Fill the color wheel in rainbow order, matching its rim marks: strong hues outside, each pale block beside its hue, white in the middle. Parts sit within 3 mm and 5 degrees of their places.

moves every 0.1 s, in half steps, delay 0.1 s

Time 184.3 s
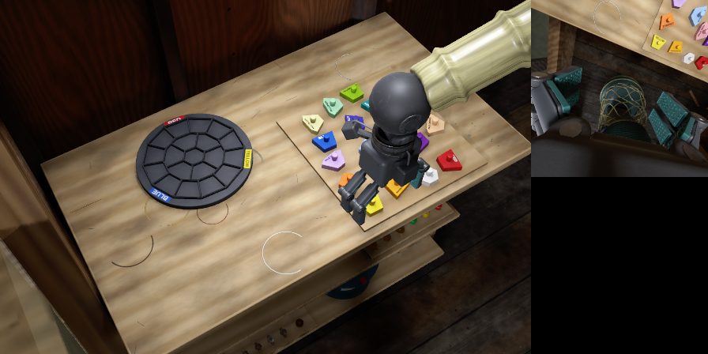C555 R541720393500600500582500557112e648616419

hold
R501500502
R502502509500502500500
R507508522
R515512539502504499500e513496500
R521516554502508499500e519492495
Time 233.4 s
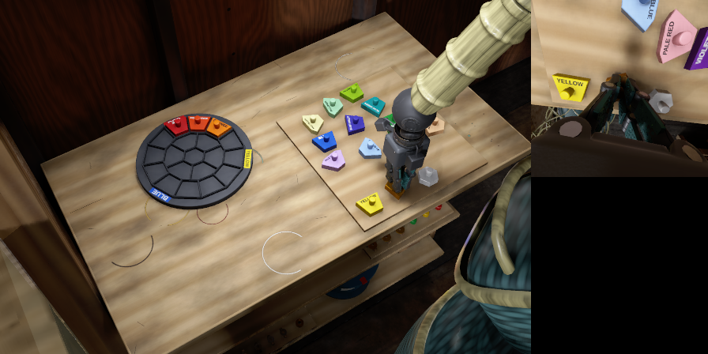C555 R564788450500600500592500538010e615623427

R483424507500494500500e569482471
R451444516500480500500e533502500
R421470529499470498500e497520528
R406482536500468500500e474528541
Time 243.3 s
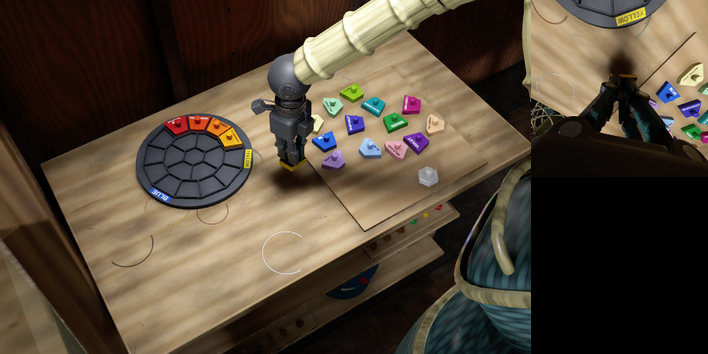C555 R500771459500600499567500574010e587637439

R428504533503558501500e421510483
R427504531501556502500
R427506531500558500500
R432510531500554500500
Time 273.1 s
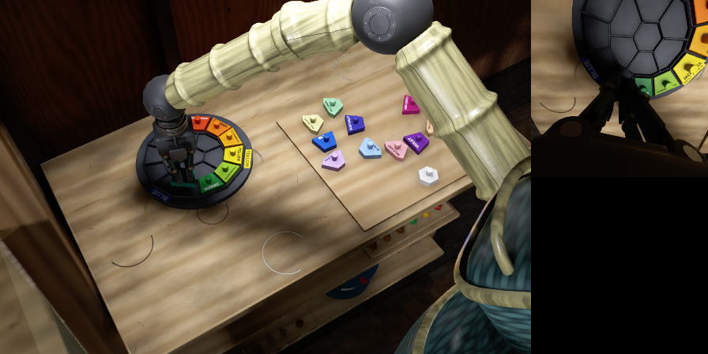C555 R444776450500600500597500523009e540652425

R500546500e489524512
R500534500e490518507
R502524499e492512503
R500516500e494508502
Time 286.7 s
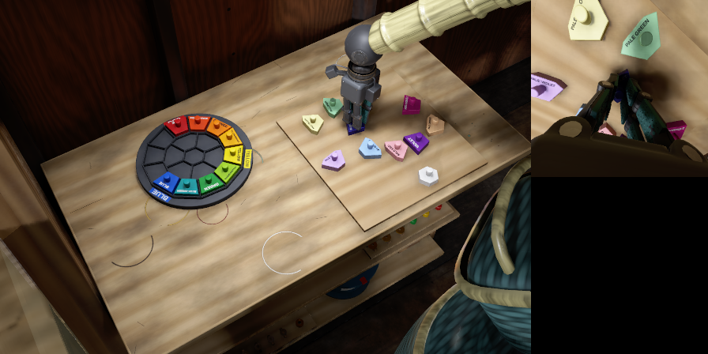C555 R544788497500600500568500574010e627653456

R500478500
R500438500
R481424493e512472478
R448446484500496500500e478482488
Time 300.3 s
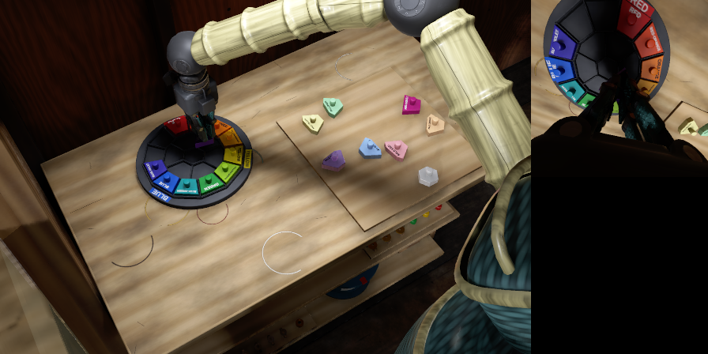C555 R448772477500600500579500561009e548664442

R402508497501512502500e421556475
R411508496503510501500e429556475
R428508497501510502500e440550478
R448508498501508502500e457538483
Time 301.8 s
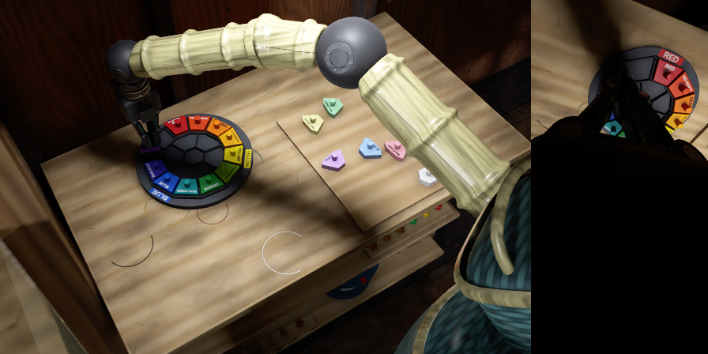C555 R422775476500600500586500552009e529679436

hold
R499504498
R501522497
R501540497500502500500
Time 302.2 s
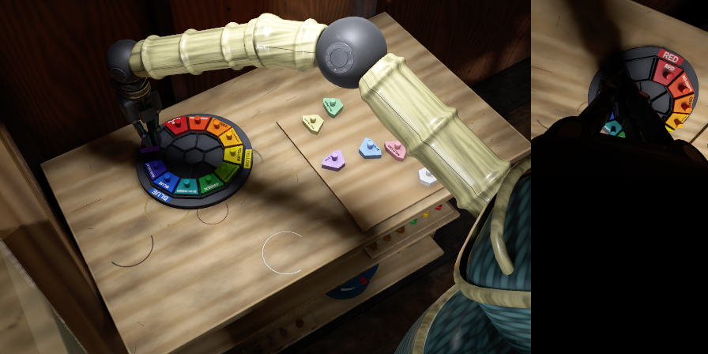C555 R422776476500600500586500552009e528680436

R499544498
R500536500
R500524500
R500514500
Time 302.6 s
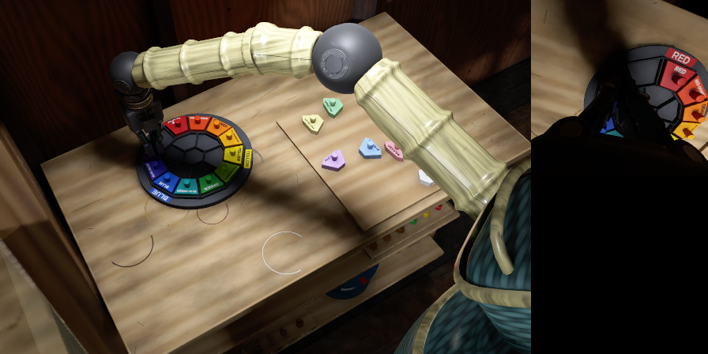C555 R422785476500600500586500551009e527684436

R500506500
hold
hold
R500500500500500500512
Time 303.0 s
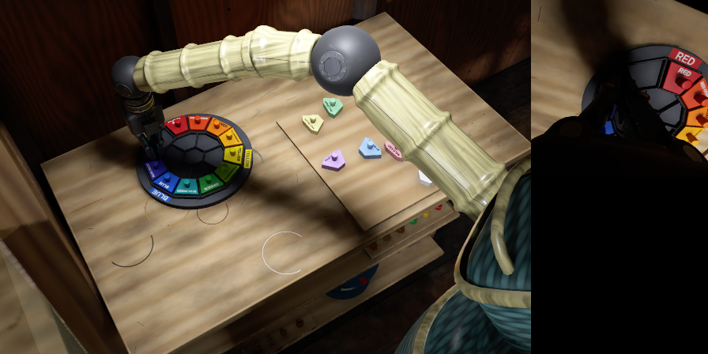C555 R422786476500600500586500551009e526685436

hold
hold
hold
R502480499
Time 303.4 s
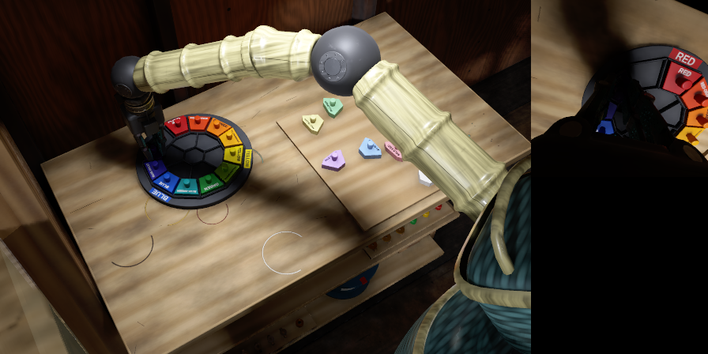C555 R422786476500600500586500551022e526685436

R500450500
R519440504500498500506
R555462511500494500500e552450521
R585482520500492500500e574446535
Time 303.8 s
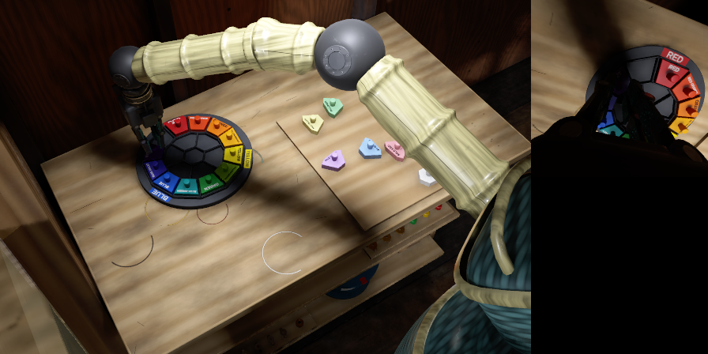C555 R425777476500600500585500552025e533676437

R599488523500492500500e581444535
R603488521499492498500e581448532
R603492521499492498500
R603496525499492498500
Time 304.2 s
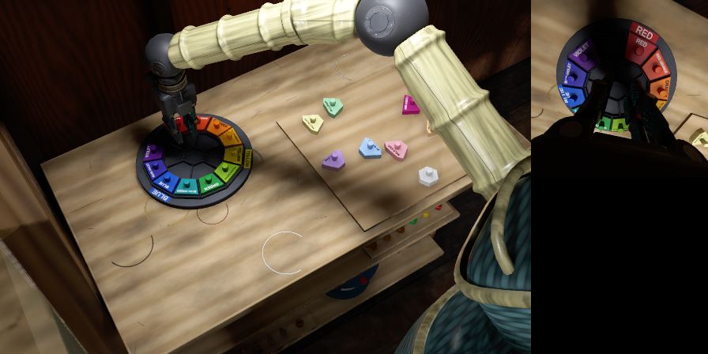C555 R447775481500600501582500557028e551664445

R603494525499492498500
R604494523499492498500e587470526
R604496523500492500500
R605498524500490500500
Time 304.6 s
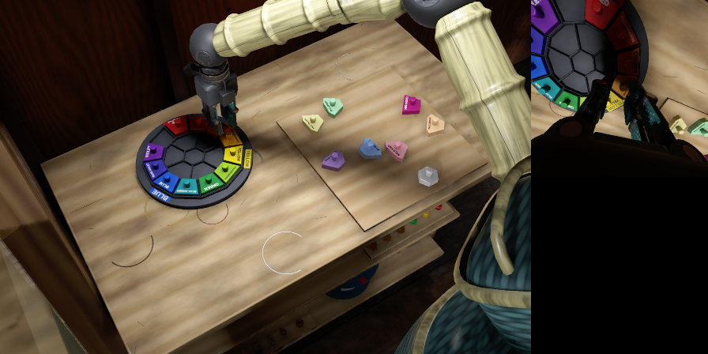C555 R469774486500600500578500562028e570656450

R604496523499492498500
R601496522499492498500e586484517
R602498524499492498500e589488515
R604498523499492498500e589488511
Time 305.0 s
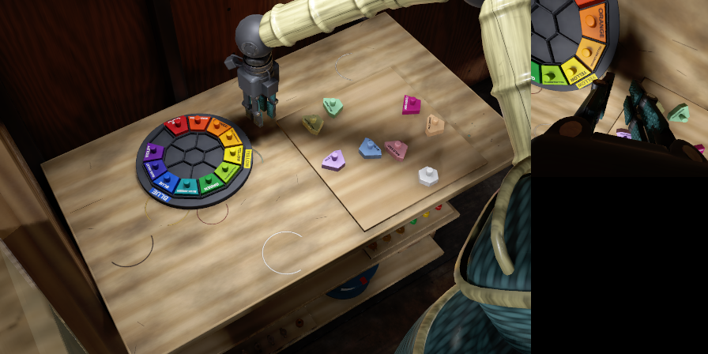C555 R492773492499600500574500567028e589652453

R604498523499492498500e588490509
R602498524502492499500e588492506
R602500524502492499500e589496504
R601500522499492498500e588500502
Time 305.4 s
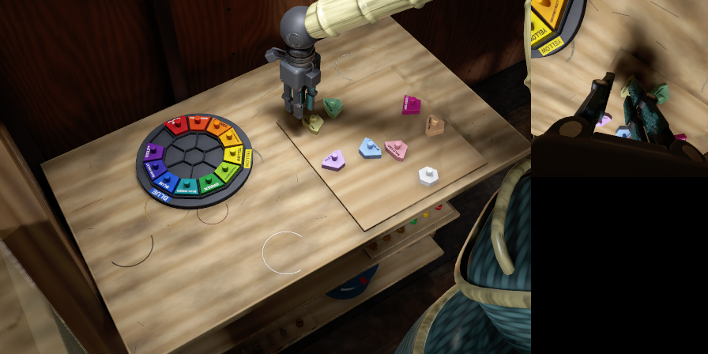C555 R515774497499600501570500572028e610650455

R604500523499492498500e589502501
R604500523499492498500e590504498
R604502523499492498500e589508496
R602502524501492497500e588510492
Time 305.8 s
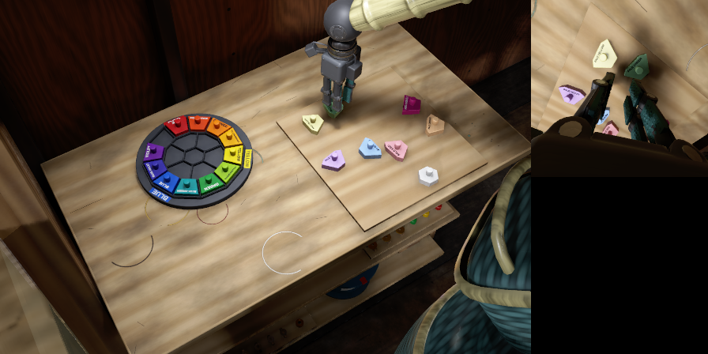C555 R538774502499600500565501576028e630652455

R601502522502492499500e587512490
R601502522500492500500e588516488
R602504524499490498500e587520486
R596506523501492497500e579522486
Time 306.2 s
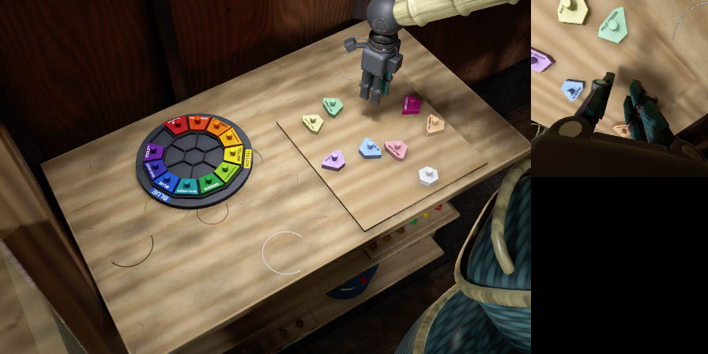C555 R561775507499600500560501580028e651656452

R588508521502492499500
R573508516502492499500
R551506512501494497500
R528504506
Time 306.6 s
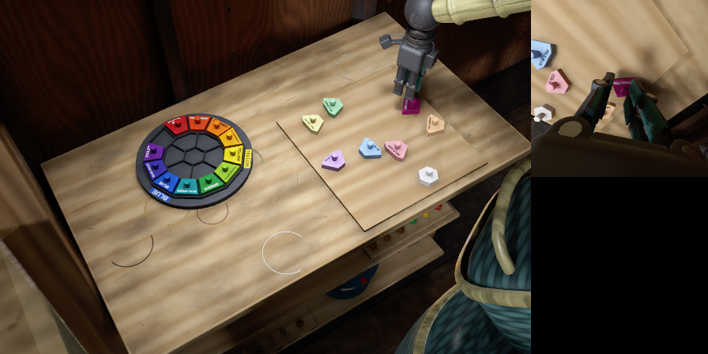C555 R579777511499600500555500584028e664660449

R510500501
hold
hold
hold
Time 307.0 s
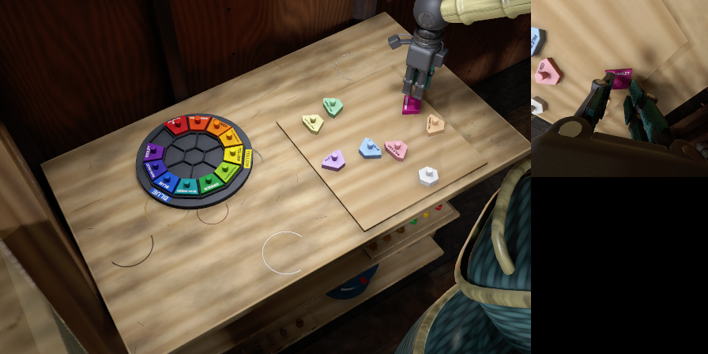C555 R582777512500600500554500584028e665659449

hold
hold
R497498499
hold
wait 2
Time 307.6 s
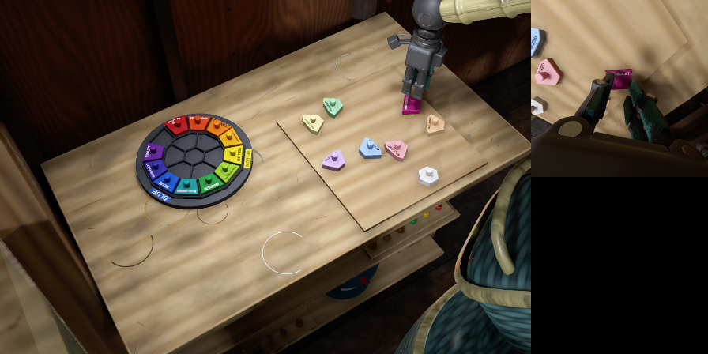C555 R581777512500600500554500584028e664659449

R499522498e501514509
R499544498
R500546500
R500534500
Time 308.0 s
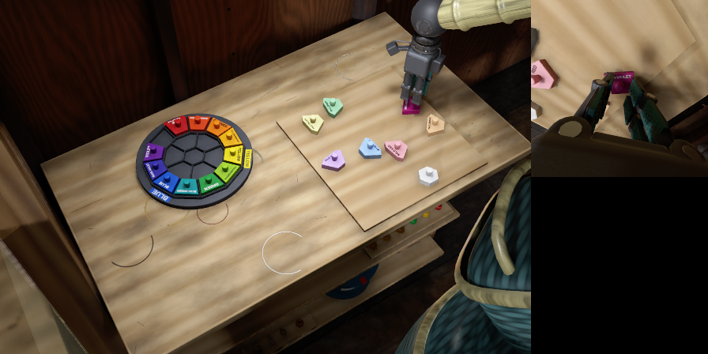C555 R581785512500600500554500584028e663662452

R499522498
R501514497
hold
R499500498
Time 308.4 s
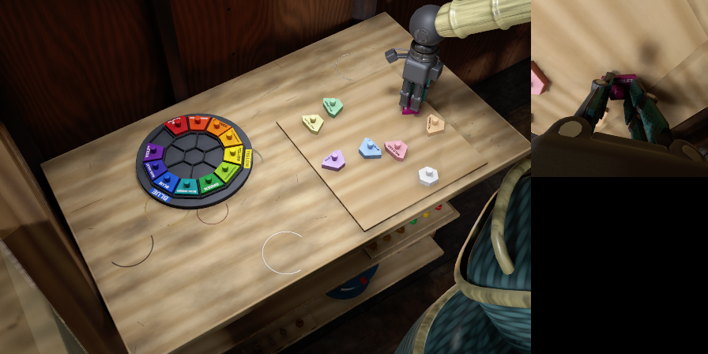C555 R581788512500600500554500584028e662663453

hold
hold
R500498500500500500472
hold
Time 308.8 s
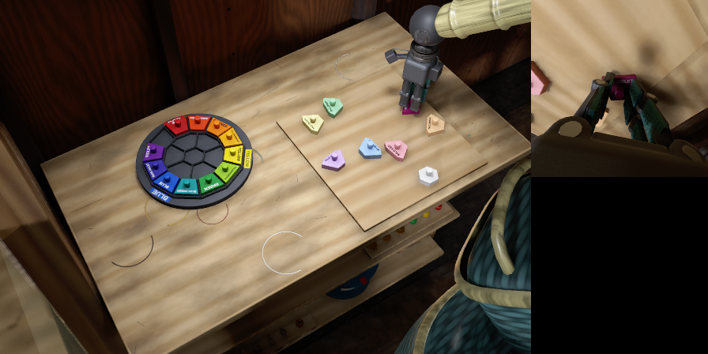C555 R581788512500600500554500584024e662663453

hold
hold
R499494498
R499460498e516492487
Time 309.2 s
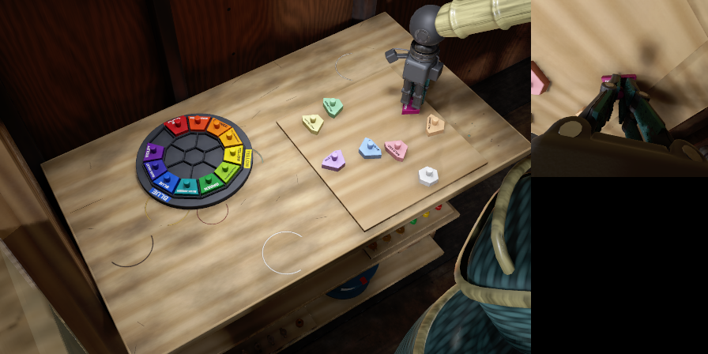C555 R581788512500600500554500584010e662663453

R494426499
R462432494500502500500
R425460488500506500500
R401480484499508498500e423476517
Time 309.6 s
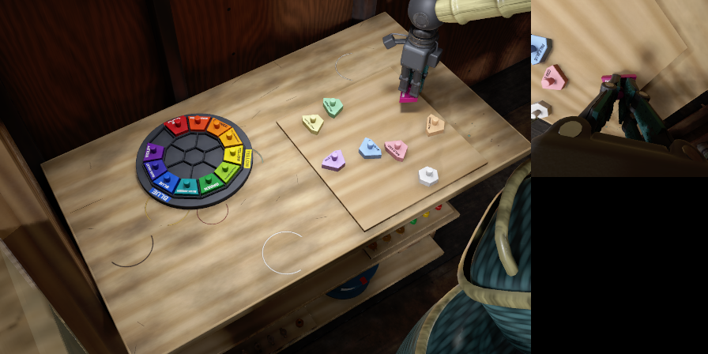C555 R573775510500600500556500583010e658657450

R395484483500506500500
R392488482499506503500
R390490482499508503500e409486515
R390492482500508500500e408490513
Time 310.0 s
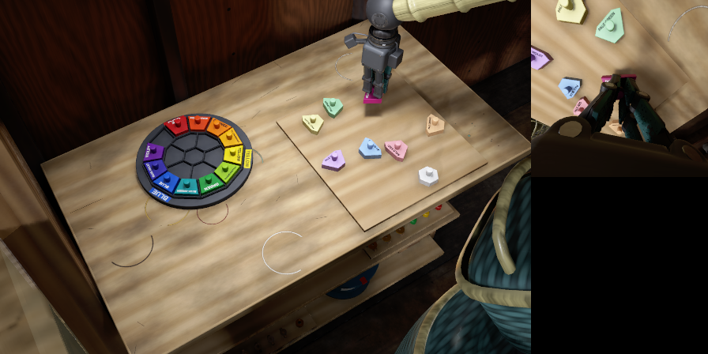C555 R550772507500600500560500580010e638653454

R391494484501506502500e407492511
R391496484501506502500e407496509
R390496482501508502500e408500506
R390496482501508502500
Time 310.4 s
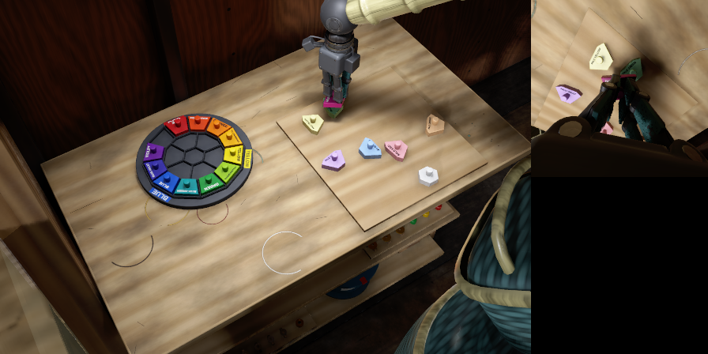C555 R525771503501600500565499576010e616652456

R392496482499506503500
R392498482499506503500
R391498484500508500500e410512497
R391498484500508500500e408516496
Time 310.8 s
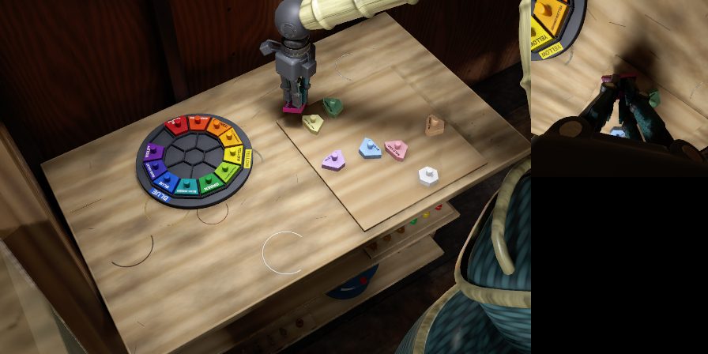C555 R501771499501600500569500573010e595653455

R391500484501508502500e410518490
R392502482501506502500e411522489
R392502482501506502500e410526487
R391502484501508502500e411528485
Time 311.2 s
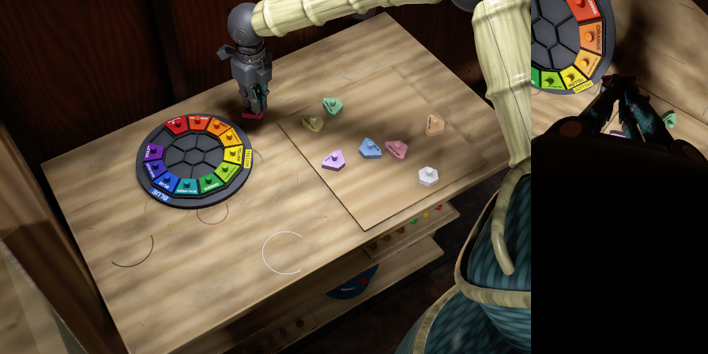C555 R477771495500600500572500569010e575658453

R391502484501508502500e409532481
R392504482501506502500e410536480
R392504482501506502500e411542478
R391506484501508502500e411548475
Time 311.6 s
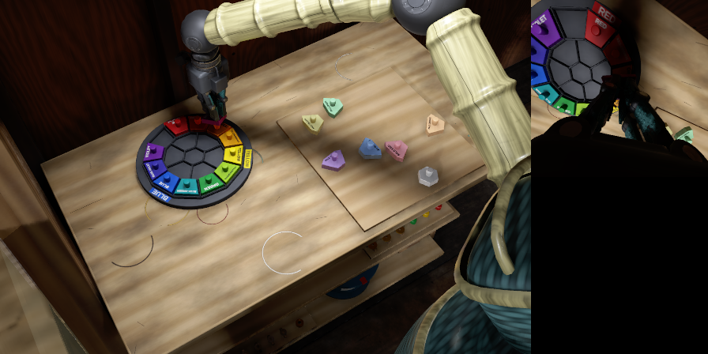C555 R453772491500600499576500565010e554667448

R394508484501508502500e412552472
R402510486500506500500e416558471
R415510487503506501500e427556474
R436510490503506501500e447544478
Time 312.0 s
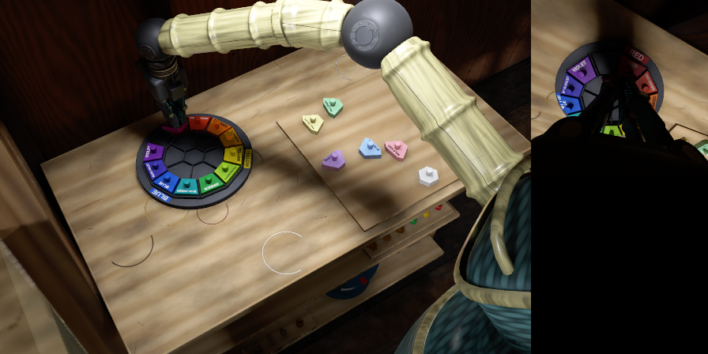C555 R431774488501600500579500561010e536679442

R457506493501504502500
R479502497
hold
hold
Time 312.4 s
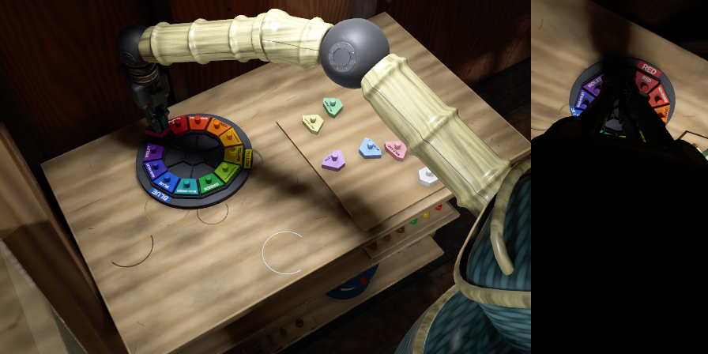C555 R425775487500600500580500559010e531684440

hold
hold
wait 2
R501500502
hold
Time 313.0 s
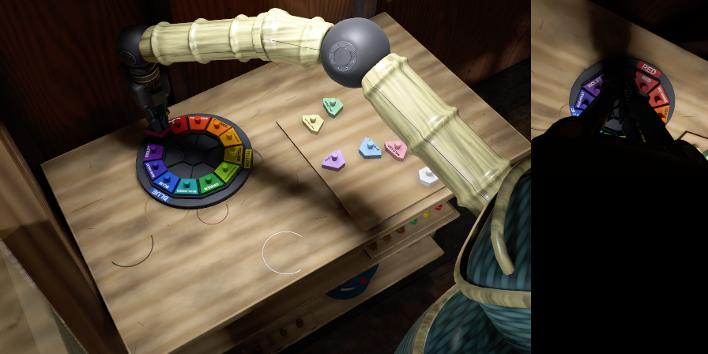C555 R426775487500600500580500559010e531684440

hold
hold
R502520499
R500542500500498500500
R500546500
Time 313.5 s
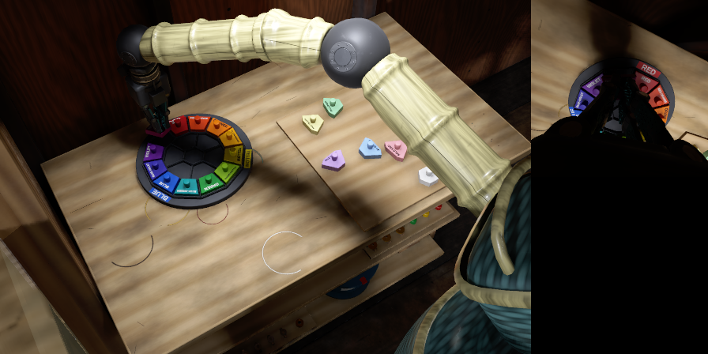C555 R426778487500600500580500560010e530686440

R500536500
R502522499
R500514500
hold
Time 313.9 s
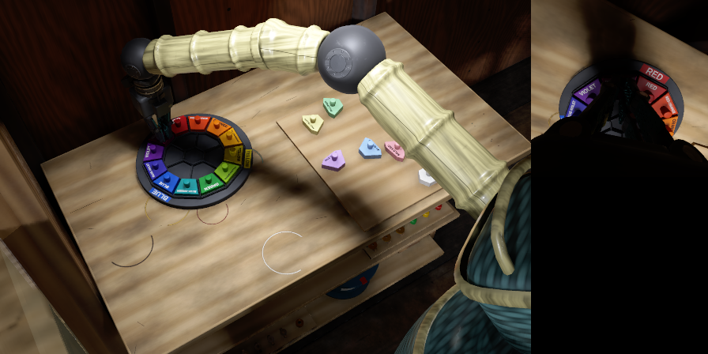C555 R426785487500600500580500560010e529689441

R500502500
hold
hold
R500500500500500500512
hold
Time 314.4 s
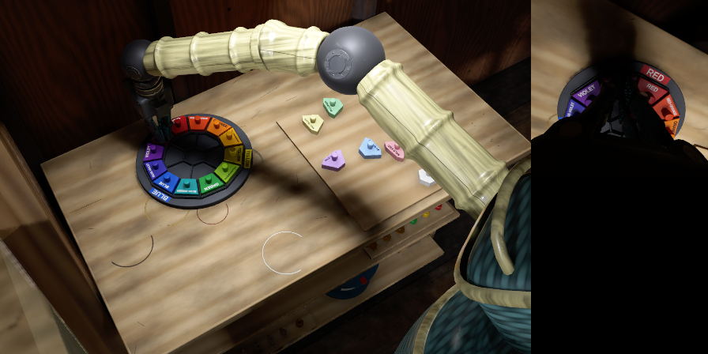C555 R426786488500600500580500560012e529689441

hold
hold
R499482498
R499450498
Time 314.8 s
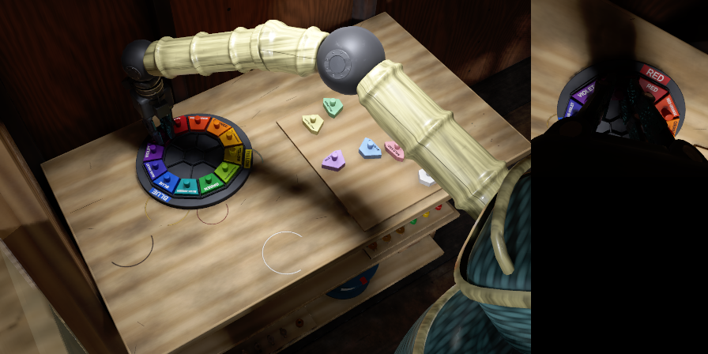C555 R426785488500600500580500560022e529688441

R522440497500496500506
R559458495500490500500
R588480495500484500500e582430530
R601488493500482500500e591432533
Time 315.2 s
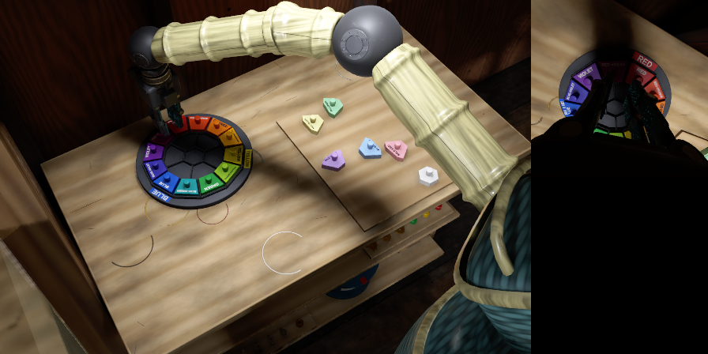C555 R437776487500600500576500565028e540675444

R607490491499482498500e594436529
R609490490499482498500
R609494490499482498500
R609496490499482498500
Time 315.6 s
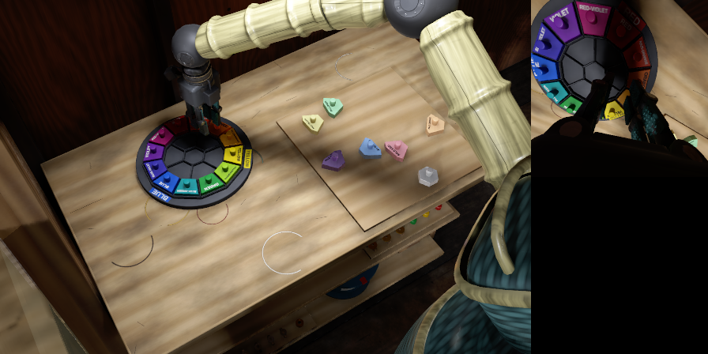C555 R460774485500600501566500575028e561661449

R609496490499482498500e596464518
R607496492499482498500
R608498493499482498500
R608498493499482498500
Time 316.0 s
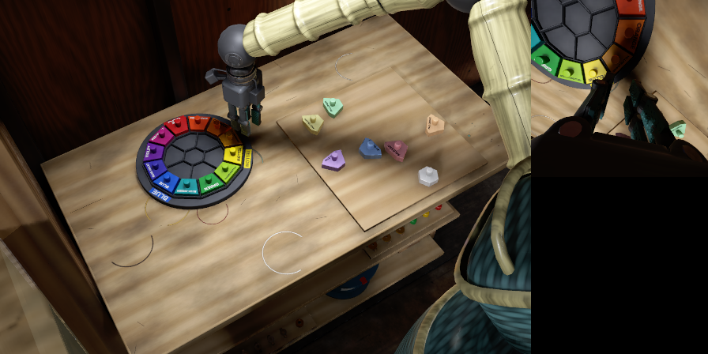C555 R484773483499600501555500584028e582653452

R607498491499482498500
R608500493499482498500e599484509
R610500492499482498500e604490508
R607500491499482498500e600492503
